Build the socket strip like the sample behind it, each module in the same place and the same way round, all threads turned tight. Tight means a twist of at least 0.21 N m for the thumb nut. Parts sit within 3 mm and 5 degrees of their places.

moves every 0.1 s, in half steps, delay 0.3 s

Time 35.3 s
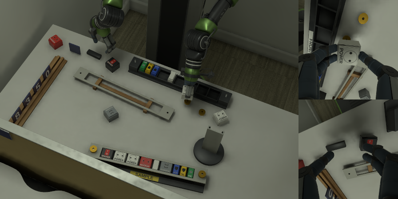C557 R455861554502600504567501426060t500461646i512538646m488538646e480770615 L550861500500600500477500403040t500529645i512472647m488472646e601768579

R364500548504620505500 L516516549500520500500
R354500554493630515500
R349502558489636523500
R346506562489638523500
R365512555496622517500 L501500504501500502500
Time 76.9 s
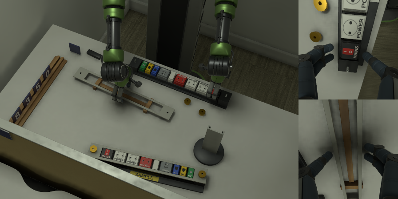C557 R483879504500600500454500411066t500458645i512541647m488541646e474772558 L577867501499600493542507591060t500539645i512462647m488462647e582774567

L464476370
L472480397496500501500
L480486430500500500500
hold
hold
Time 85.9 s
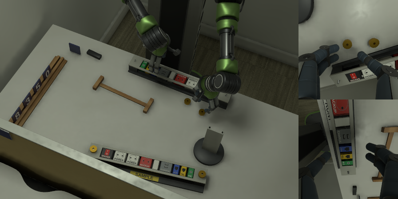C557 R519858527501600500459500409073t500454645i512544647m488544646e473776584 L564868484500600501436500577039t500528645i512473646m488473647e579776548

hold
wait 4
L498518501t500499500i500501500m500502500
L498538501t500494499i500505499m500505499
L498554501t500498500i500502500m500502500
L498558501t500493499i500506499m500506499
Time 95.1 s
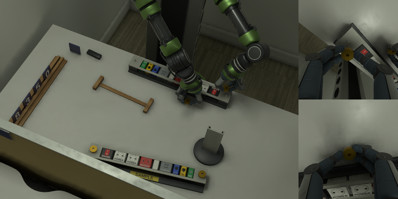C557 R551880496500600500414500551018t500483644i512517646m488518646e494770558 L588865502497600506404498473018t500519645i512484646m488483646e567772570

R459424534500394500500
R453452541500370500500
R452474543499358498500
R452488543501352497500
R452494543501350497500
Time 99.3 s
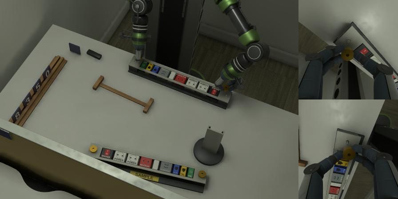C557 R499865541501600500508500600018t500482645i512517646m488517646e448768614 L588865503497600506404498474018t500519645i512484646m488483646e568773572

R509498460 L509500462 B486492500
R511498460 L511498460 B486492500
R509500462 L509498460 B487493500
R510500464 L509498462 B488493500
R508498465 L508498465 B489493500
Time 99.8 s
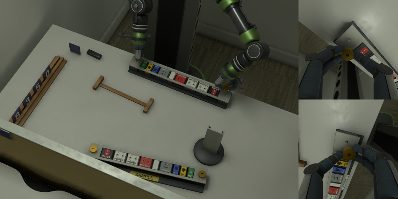C557 R499865541501600500508500600018t500482645i512517646m488517646e452770620 L588865504496600505404498473018t500519645i512484646m488483646e570774575

R507498467 L507500467 B490494500
R505498474 L505498474 B492495499
R505500479 L505500479 B494497499
R503500486 L503500486 B496498500
hold
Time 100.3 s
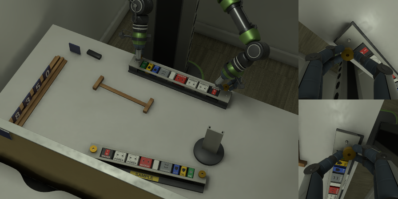C557 R499865541500600500508500600018t500482645i512517646m488517646e455772622 L588865503497600505404498474018t500519645i512484646m488483646e571775575

hold
hold
L500498500
hold
hold
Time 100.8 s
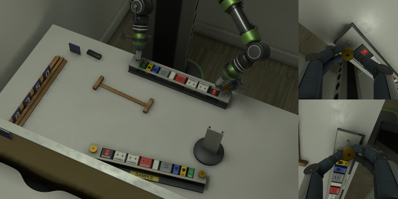C557 R499865540500600500508500600018t500482645i512517646m488517646e456773623 L588865502496600505404498474018t500519645i512484646m488483646e572775575

hold
R490500502500482500500 L501500497499468498500
R480502503503466501500 L502500495500436494500
R475504503503458501500 L504500492499408492500
R477504502503462501500 L502500493497396493500
R484504502500474500500 L501498491495392493500
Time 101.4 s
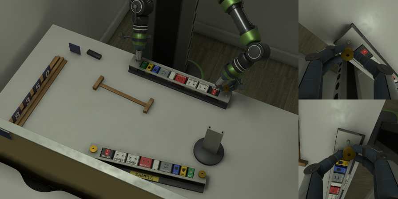C557 R499865540500600500504500600018t500482645i512517646m488517646e456772624 L588865502497600505406498467018t500519645i512484646m488483646e571775577

R492506501 L501500491495392493500
R496508501 L503500490495392493500
R500510500 L503500490493396494500
R501510502 L502500489494412496500
R501512502 L501500491493434498500
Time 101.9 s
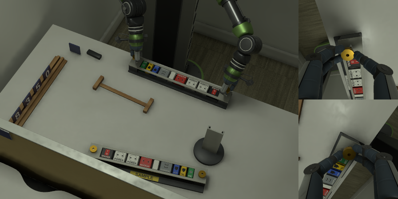C557 R495866541500600501484499599018t500482645i512517646m488517646e458772626 L589865500499600503449503414018t500519645i512484646m488483646e568774587

R501512502 L499502492495460498500
R501512502 L499504496
L500508500
Rm500489496 L500510500
L501512502
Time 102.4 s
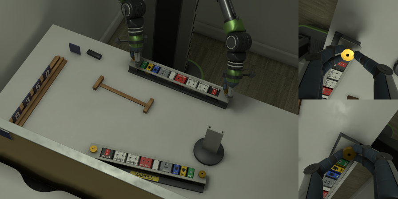C557 R495868540500600501484499599018t500482645i512517646m488517646e458772625 L590866498501600501496501400018t500519645i512484646m488483646e569773591

L501512502
L501512502
L500510500
hold
hold
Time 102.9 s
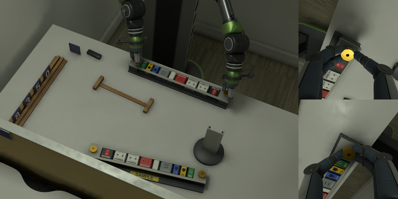C557 R495869540500600501483499599018t500482645i512517646m488517646e458772625 L589868498502600500498500400018t500519645i512484646m488483646e569773590

hold
R499502503502526499500 L499502503500524500500
R500502504502554499500 L499502503502552499500
R500502504502586499500 L499502503502586499500
R499500503501610502500 L499502503500610500500
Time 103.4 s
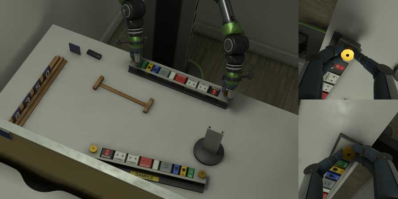C557 R495869540500600501484499599018t500482645i512517646m488517646e458772625 L590869498502600500497500400018t500519645i512484646m488483646e570773589

R499500503499630503500t500515495i500490496m500491497 L497502503498630501500
R499500503499644503500 L497502503498644501500
R499500503497652503500 L499502503499652503500
R499500503499656503500 L499502503499656503500
R499500503499656503500 L499502503501656502500
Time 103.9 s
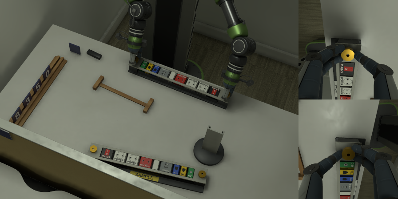C557 R495869541501600503544497590018t500481645i512516646m488516645e459774618 L589869498503600500440502420018t500519645i512484646m488483645e569775582

R499500503501656502500 L500502504501656502500
R500500504503656501500 L500502504503656501500t500486495m500510497
R501500504503656501500 L501502504504656500500
R501500504503656501500 L501500504504656500500
R501500504503656501500 L501500504504656499500
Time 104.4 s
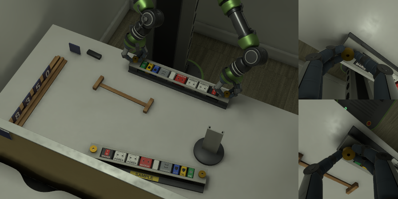C557 R495869541503600499600497508018t500481645i512516646m488516646e468776606 L589869498502600496401502511018t500519645i512484646m488483645e575776568

R501500504504656500500 L501502504502656499500
R501500504504658500500 L503502503502656499500
R501500504504658499500 L503502501502656499500
R501500504502658499500 L503502501503656497500
R501500504502656499500 L503502501501656497500
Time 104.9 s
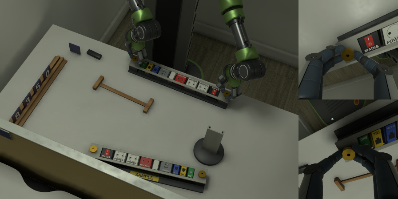C557 R495869541501600498557497418018t500481645i512516646m488517646e472775598 L589869498498600497460502591018t500519645i512484646m488483645e577775559

R503500503502656499500 L503502501501656497500
R503502501502656499500 L502502499501656497500
R503502501502658499500 L502502499500658496500
R501500502499658498500 L502502499499658496500
R501500502499658498500 L502502499499658498500
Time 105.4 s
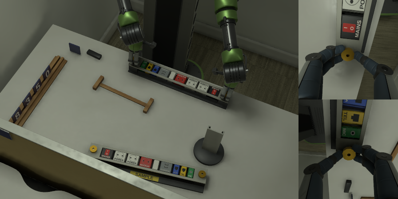C557 R495869541499600498458498409018t500482645i512517646m488517646e470776603 L589869499497600500558502582018t500519645i512485646m488483645e575775562

R501502502499658498500 L502502499499658498500
R501502502499656498500 L499502498499658498500
R501502502499650498500 L499502498497650497500
R499502503499642498500 L497502499497640499500
R499502503497630499500 L498502501496630500500
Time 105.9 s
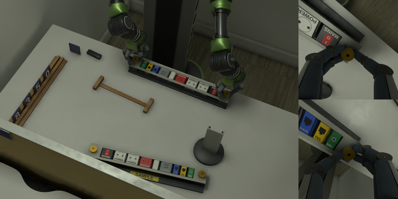C557 R496869541497600500400497491018t500482645i512517646m488517646e468775617 L590869498498600503600502491018t500519645i512485646m488483645e575775577

R499502503497614499500 L498502501496614500500
R501502502497594499500 L500500500495594498500
R501500502497562497500 L500500500495560498500
hold
L500502500497514499500
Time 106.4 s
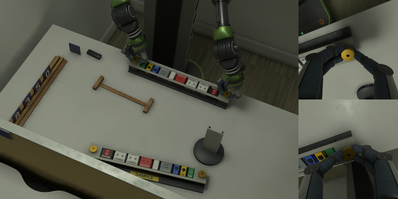C557 R495869540498600502430497571018t500482645i512517646m488517646e463773626 L590869498500600503555503417018t500519645i512485646m488483645e573774588

hold
hold
hold
hold
R501498504t500509497i500493498m500493498 L498498501499500503500t500491497i500507497m500506498
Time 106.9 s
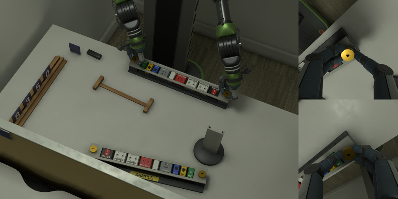C557 R495869540499600501446499584018t500482645i512517646m488517646e462772626 L590869498502600502537501407018t500519645i512484646m488483646e572773589

R501496504497496499500t500502500i500498500m500498500 L500494500498496505500t500498500i500502500m500502500
R500494504499474498500t500499500i500501500m500501500 L498492501498474505500t500501500i500499500m500499500
R500494504499448498500t500498500i500502500m500502500 L498492501497446503500t500502500i500498500m500498500
R501494504500418500500t500497499i500503499m500504499 L498494501498416501500t500503500i500497500m500497500
R503496501499394498500t500498500i500504500m500504500 L503496501497392499500t500503500i500497500m500496500
R504498500499374498500t500499499i500503500 L504498500499374498500i500497500
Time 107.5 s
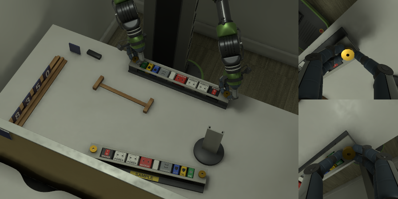C557 R495869541500600501441499581021t500479646i512518646m488518646e462772627 L589869498500600501543501410022t500521646i512483647m488482646e573773590

R504498499499360496500t500499499 L506498498499360496500t500502499
R504496499499350496500t500499500m500501500 L503498497499352498500t500500499i500497500
R502498499500346496500i500501500m500502500 L502498499499346498500i500497500m500499500
R500498500501344497500i500502500 L500498500499344498500m500498501
R498498501502344499500 L501498502502344499500t500500501
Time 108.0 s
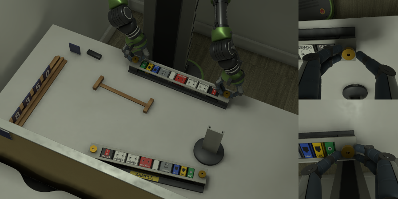C557 R496869541499600500402499518028t500476645i512522646m488522646e467774619 L590869499499600500593501464029t500525645i512479647m488478646e575775581

R499498503502344499500 L499498503502344499500i500499500
R497498503503344501500t500499500 L500498504503344501500
R497498503503346501500 L500498504503344501500
R499498503503346501500 L500496504503346501500
R499498503503346501500 L499496503503346501500
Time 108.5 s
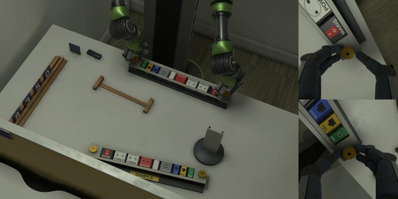C557 R496869541500600499435499424031t500476645i512523646m488523646e470776604 L590869498500600499578501563031t500525646i512476647m488476647e575775565

R499498503503346501500 L499496503503346501500
R499498503501344502500 L499498503501344502500
R499498503500344500500 L499498503501344502500
R497498503500344500500 L497498503501344502500
R497498503501346502500 L497498503501346502500
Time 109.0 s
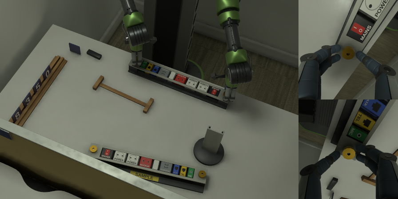C557 R495868541500600499533499406031t500475645i512523646m488523646e472775597 L589868498500600499485501599031t500525646i512476647m488476647e577775558

R498498501501346502500 L497498503501346502500
R496500501501346502500 L496498501501346502500
R497498499501344502500 L498498501501344502500
R498498501498344501500 L498496501499344503500
R498498501498344501500 L499496503498344501500
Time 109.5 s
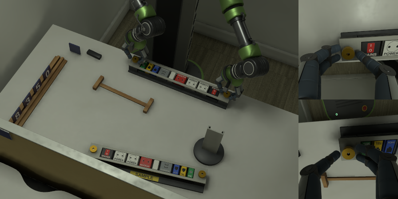C557 R495868541501600500598499481032t500475645i512523646m488523646e469776604 L589869498501600500407501537031t500525646i512476647m488476647e576776566

R499498503498344501500 L499496503498344501500
R499498503498348501500 L499498503498348501500
R501500502497354499500 L501498502497354499500
R501500502497366499500 L501500502497366499500
R502500499497384499500 L502500499497384499500
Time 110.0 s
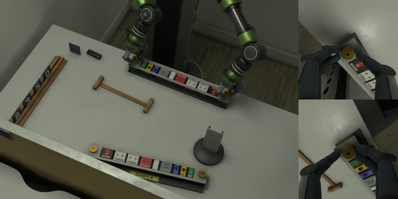C557 R495868541500600501565499576032t500475645i512523646m488523646e459774617 L589868498500600501422501438031t500525646i512476647m488476647e570775580

R501500497497410499500 L499500498496408500500
R500500496496442500500 L500500494496442500500
L499500496
hold
hold
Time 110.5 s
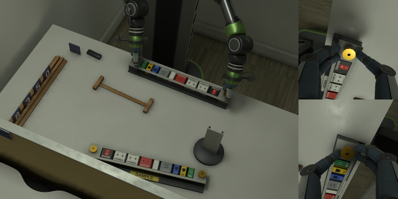C557 R495869541499600501490499599032t500475645i512524646m488523646e458772625 L590869498500600501492501400031t500525646i512476647m488476647e569773589

R499500503
hold
Rt500505500i500496500m500496500 Lt500494500i500505500m500506500
R499500503501500497500 L499500503
Rt500505500 Lt500494500i500505500m500506500
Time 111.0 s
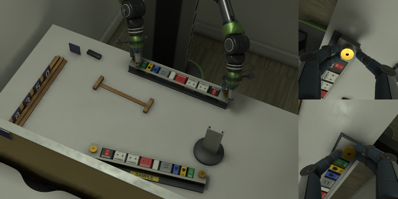C557 R495869540500600500481500598032t500475645i512524646m488523646e458772626 L589869498500600500500500400031t500525646i512476647m488476647e569773589

R498502501t500504500i500496500m500496500 L501502502t500497499i500502499m500502499
R499502503500510500500t500502499i500499500m500499500 L501502502500510500500t500493497i500505498m500505498
R499502503501534502500t500507497i500496499m500496499 L501502502500532500500t500489495i500508497m500508497
R499502503503562501500t500512495i500493497m500493497 L499500503502562499500t500488495i500509497m500509497
R499500503500592500500t500514495i500491497m500491497 L499500503500590500500t500486495i500510497m500510497
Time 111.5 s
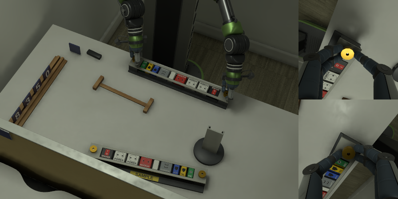C557 R495869541501600500481500598022t500479646i512519646m488519646e458772626 L589869498500600500500500400021t500520646i512481646m488481647e569773589

R498500501500614500500t500514495 L499498503500614500500
R496498501499632503500t500514495 L499498503498632501500t500486495
R496498501499644503500 L499498503499644503500
R497498503500650504500 L499498503499652503500
R499498503500654504500t500512496i500493498m500493498 L499498503499654503500
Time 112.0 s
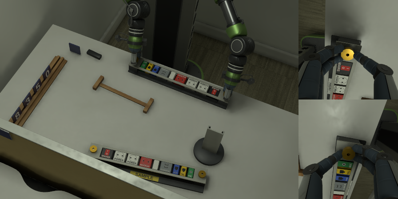C557 R495869541501600502530498595018t500481644i512517645m488517645e458773620 L589869498501600502453502412018t500518645i512483646m488483646e569774583

R500498504501654504500t500510497i500494498m500494498 L500500504501656502500
R500498504501656504500t500509497 L500500504501656504500
R500498504501656504500t500511496i500493498m500493498 L501498504503658503500
R500498504503656503500t500512496i500492498m500492498 L501498504503658501500
R500498504503654501500t500511496i500493498m500493498 L501498504503656501500
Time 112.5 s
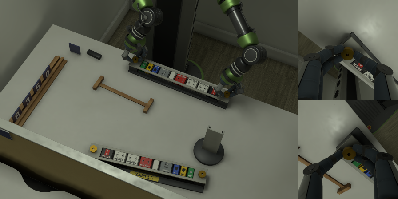C557 R495869541502600500597498525018t500481644i512517646m488517645e467775607 L589869498502600499400502493018t500518645i512483646m488483646e575776570

R500498504503654501500t500509497i500494498m500494498 L501498504503656501500
R501498504503654501500t500508497i500495498m500495498 L501498504504656500500
R501500504503654501500 L501498502504656499500
R501500504503654501500i500494498m500494498 L503500501502656499500
R501500504503654501500 L503500501502656499500
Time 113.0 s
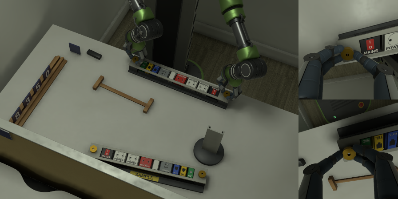C557 R495869541501600499570499428019t500482644i512518646m488518646e472775598 L589869499500600499444501583018t500518645i512483646m488483646e578775559

R501498502503656501500 L503498501502656499500
R503498501502656499500 L503498501501656497500
R503498501502656499500t500510497i500493498m500493498 L501500502501656497500
R503500501502656499500t500511496i500492497m500492497 L500500500501656497500
R501500502502656499500t500512496i500491497 L500500500499656498500
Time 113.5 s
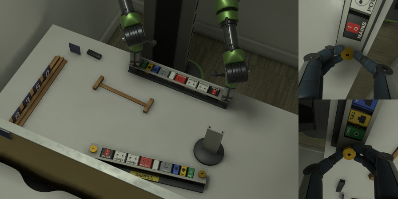C557 R495869541500600500474500404019t500482644i512518646m488518645e470776600 L590869499499600499544501590018t500518645i512483646m488483646e575775561

R500500500500656500500m500491497 L500500500499656498500
R500500500500656500500 L500498500499656498500
R500500500500654500500 L500498500499656498500
R498500501499648498500 L498500501499650498500
R499500503498640501500 L498500501497642499500
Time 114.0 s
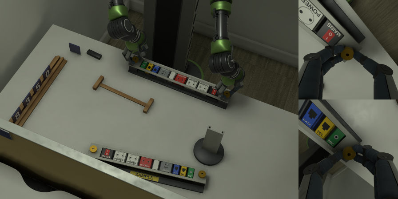C557 R495869541499600500403500475018t500482644i512517645m488517645e468775614 L590869498499600500600501507018t500518645i512483646m488483646e575775576

R497500503498626501500 L498500501497628499500
R499500503498610501500 L499500503496610501500
R498500501497584499500 L499498503496582500500t500488495i500508497
L501498502496550500500
R501498502496524500500
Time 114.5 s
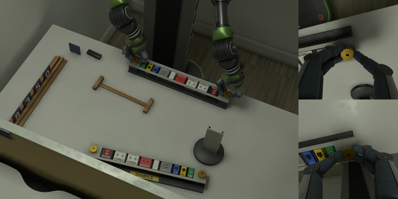C557 R495869541499600502424498565018t500481645i512517645m488517645e464773626 L590869498500600502562501422018t500518645i512483646m488483646e573774588

hold
hold
hold
R499500503
R499498503t500507498i500496499m500496499 Lt500493498i500505499m500505498
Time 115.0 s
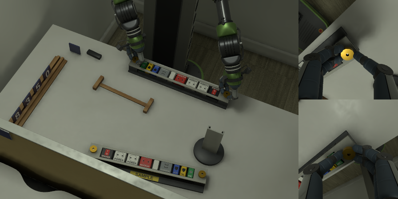C557 R495869541501600500446500584018t500481645i512517645m488517645e461772627 L590869498501600500537500407018t500518644i512483646m488483646e572773590

Rt500499500i500499500m500499500 L499496503t500501500i500501500m500501500
R499496503500486500500t500498500i500502500m500501500 L499496503500486500500t500502500i500498500m500499500
R499496503502462499500t500498500i500503500m500503500 L499494503500462500500t500503500i500497500m500497500
R501496502502432499500t500498500i500503500m500504500 L501496502501432502500t500503500i500496500m500496500
R503496501500404500500m500503500 L501496502500404500500
R504496500499384498500 L503498501499384498500
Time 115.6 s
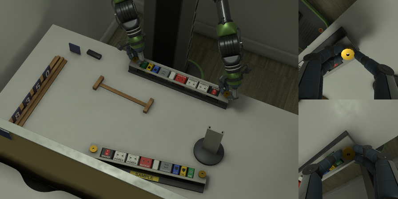C557 R495869541500600500441500581023t500478645i512519646m488518646e462772627 L589869498500600500543500410023t500521645i512481646m488482646e572773590

R504496499497366497500t500501499 L504498499499366498500t500500499
R504496499499354496500 L503496497497354497500
R502498499499348496500 L502498499499348498500i500499500m500498500
R502498499501344497500t500499500i500502500m500501500 L500498500499346498500t500501501
R499498503501344497500t500498501m500502501 L501498502502344499500i500498500
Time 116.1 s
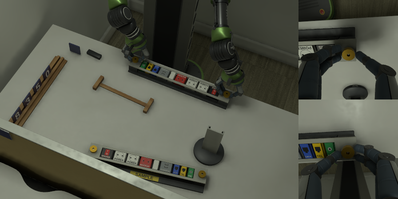C557 R495869541499600500402499518026t500477645i512521646m488521646e467774620 L590869499499600500593501464028t500523644i512478646m488478646e575775582

R499498503502344499500i500502501 L499498503502344499500t500501501
R499498503502344499500i500502501m500502501 L500498504502344499500
R499498503502344499500t500499500 L500498504503344501500
R499498503502344499500 L500498504501344502500
R497498503500346500500m500501500 L499498503501344502500
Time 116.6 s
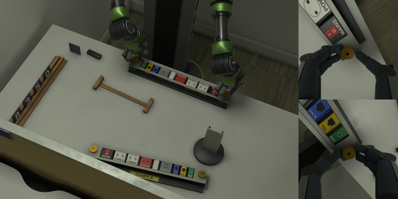C557 R495869541500600499435500424030t500476645i512523647m488523646e469776605 L590869498500600499578500562031t500525645i512476646m488477647e575776566

R499498503500346500500 L499498503503346501500
R497498503501346502500 L499496503503346501500
R499498503501346502500 L500496504503346501500
R499498503501344502500 L499496503501344502500
R499498503500344500500 L499498503501344502500
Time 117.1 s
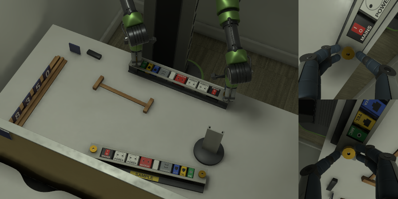C557 R495869541501600499533499406031t500475645i512524647m488524647e472775597 L589869498501600499485501599031t500525645i512476646m488477647e577775558

R497498503500344500500 L497498503501344502500
R496498501500344500500 L496498501501346502500
R496498501499344503500 L496498501498346501500
R498498501498346501500 L496498501498344501500
R498498501498346501500 L499498503498344501500
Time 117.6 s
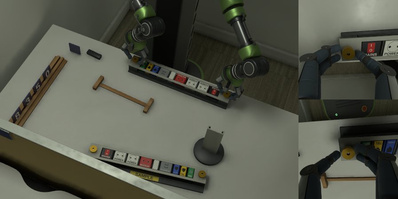C557 R495869541502600500598498481031t500475645i512524647m488524647e469776603 L589869498501600500407501537031t500525645i512476646m488477647e577775564

R498498501498346501500 L499496503498344501500
R499498503498346501500 L501496502498346501500
R501498502497352499500 L500498500498354501500
R501500502497360499500 L501498502497362499500
R501500502497376497500 L500500500497376499500
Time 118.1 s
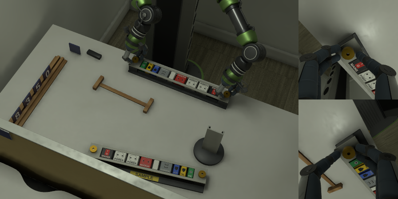C557 R495869541500600502566498576031t500475645i512524647m488524647e460774615 L589869498501600501422501438031t500525645i512476646m488477647e570775579

R500502500497394497500 L500500500496394500500
R501500497495424498500 L499500496496424500500
L499500496496456500500
R499498496496480500500
R500500500
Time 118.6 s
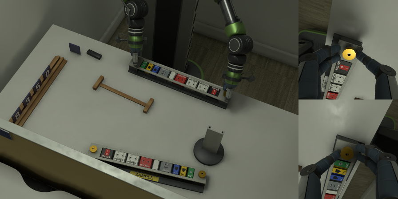C557 R495869541500600502490498599031t500475645i512524647m488524647e458772625 L590869498500600501491501400031t500525645i512476646m488477647e569773589

hold
hold
Rt500501500i500498500m500498500 Lt500499500i500501500m500502500
R498502501t500504500i500495500m500495500 Lt500495500i500504500m500505500
Ri500495500 L500500500
R500502500501504502500t500504500i500495500m500495500 L500502500500504500500t500495500i500504500m500505500
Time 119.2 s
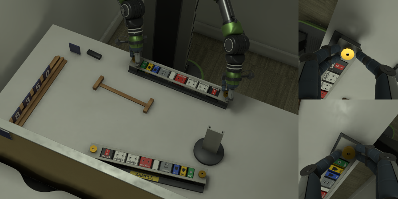C557 R495869541501600500481500598031t500475645i512523647m488524647e458772626 L589869498500600500500500400031t500524645i512476646m488477647e569773589

R501500502503526501500t500502500i500499500m500499500 L501502502500524500500i500504500
R501500502503552501500t500504499i500496499m500497499 L501500502500552500500t500497499i500502500m500502499
R499500503500584500500t500509497i500493498m500493498 L499500503500582500500t500492497i500505498m500506498
R497500499498606501500t500508497i500494498m500494498 L498500501500606500500t500487495i500508497m500509497
R497498499496626501500t500509497i500495498 L496500501498626501500t500486494i500508497m500509497
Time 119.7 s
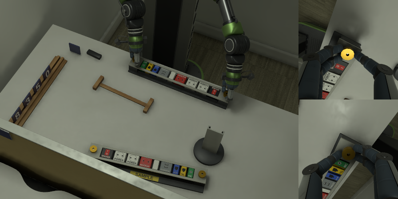C557 R495869541500600501492499600022t500479645i512518647m488519647e458772625 L589869498500600501490501401021t500520646i512481646m488482647e569773589

R496498500497640503500t500510497i500494498m500495498 L496498501499640503500
R498498501499650503500t500509497 L497498503499650503500t500486495i500508498m500510497
R496498501499654503500t500509497i500493498m500493498 L500498504501654502500
R499498503501654502500 L500498504501656502500t500491498i500505499m500507498
R497498503501656504500t500509497i500492497 L500498504501656502500t500489496i500506498m500508497
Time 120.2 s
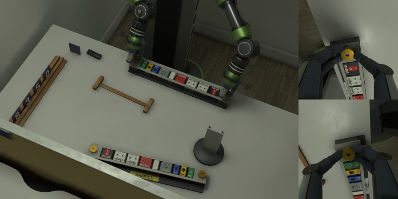C557 R495870541501600501567499574019t500481644i512517646m488517646e461774615 L589870498501600500421501439018t500518644i512483645m488483646e570775579

R499498503501656504500t500510497i500491497m500492498 L500498504503656501500t500487496i500507498m500509497
R500498504501656504500t500511496i500490496m500491497 L500498504503656501500t500486495i500508497m500510497
R500498504503654503500t500512496m500490497 L501498504503654501500
R500498504503654501500t500513495i500489496m500490496 L501498504503654501500
R500498504503654501500 L501498504502654499500
